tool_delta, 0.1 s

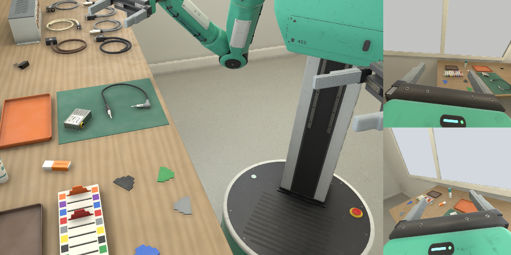R -207 360 934, -55 7 -83, -84 -7 54, 110. L 212 297 449, -98 7 -17, -16 7 98, 110. Camera 1418, 0 61 79, 100 0 0

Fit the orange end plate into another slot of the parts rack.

R500500500500500500460 L500500500
